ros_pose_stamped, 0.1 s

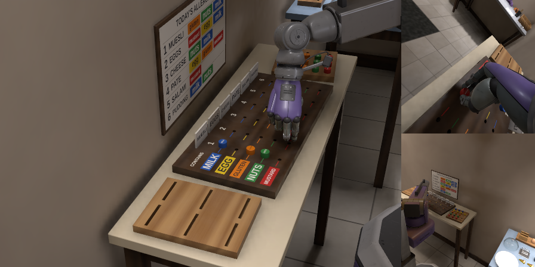R 492 452 52, 4 -24 -97, -18 95 -24, 14, tips 15 31 122, 24 59 122, 6 60 123, -8 29 64, -17 31 56. Base. Camera 278 1533 742, 32 -78 -54, -93 -37 -2
pose: {position: {x: 0.4924, y: 0.4524, z: 0.0524}, orientation: {x: -0.094, y: 0.988, z: -0.122, w: 0.009}}
gripper: {position: 0.0135}
thumb: {thumb_x: 0.0149, thumb_y: 0.0307, thumb_z: 0.1220}
index: {index_x: 0.0240, index_y: 0.0587, index_z: 0.1221}
middle: {middle_x: 0.0063, middle_y: 0.0598, middle_z: 0.1230}
ring: {ring_x: -0.0076, ring_y: 0.0287, ring_z: 0.0642}
little: {little_x: -0.0167, little_y: 0.0309, little_z: 0.0564}
base: {forward: 0.0000, left: 0.0000, turn_left: 0.000}

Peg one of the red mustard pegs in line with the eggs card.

pose: {position: {x: 0.4931, y: 0.4549, z: 0.0494}, orientation: {x: -0.070, y: 0.990, z: -0.122, w: 0.012}}
gripper: {position: 0.0003}
thumb: {thumb_x: 0.0161, thumb_y: 0.0403, thumb_z: 0.1189}
index: {index_x: 0.0230, index_y: 0.0541, index_z: 0.1211}
middle: {middle_x: 0.0061, middle_y: 0.0546, middle_z: 0.1209}
ring: {ring_x: -0.0079, ring_y: 0.0289, ring_z: 0.0632}
little: {little_x: -0.0160, little_y: 0.0310, little_z: 0.0568}
